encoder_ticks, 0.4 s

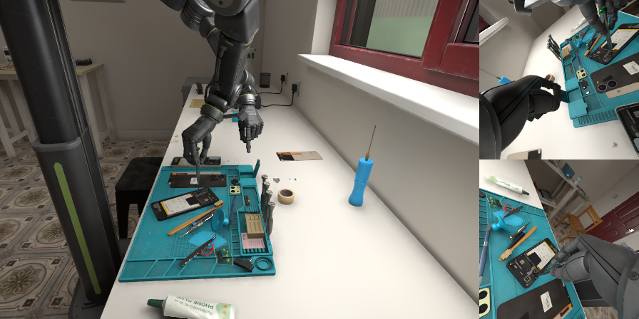R joints 65 31 -132 93 -90 69 37, 258 -228 851, -5 -1 -100, -87 -48 5, 2, tips 13 31 105, 20 46 105, 5 47 106, -8 34 52, -18 34 47. L joints 58 -2 -120 53 114 -18 -45, 421 -119 842, -6 0 -100, -13 99 1, 0, tips 28 -65 79, 24 -89 104, 5 -33 54, -8 -32 49, -18 -31 46. Torso joints 924. Base. Camera 189 -866 1180, 24 86 -45, 96 -26 2
2793,2396,547,3105,1023,2833,2465,2,13,31,105,20,46,105,5,47,106,-8,34,52,-18,34,47,2713,2020,679,2650,3342,1842,1539,0,28,-65,79,24,-89,104,5,-33,54,-8,-32,49,-18,-31,46,924,0,0,2048

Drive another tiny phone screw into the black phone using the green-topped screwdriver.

2798,2399,547,3115,1023,2836,2470,0,13,36,103,20,44,105,5,44,105,-8,34,52,-18,34,47,2713,2020,679,2650,3342,1842,1539,0,28,-65,79,24,-92,102,5,-33,54,-8,-32,49,-18,-31,46,924,0,0,2048
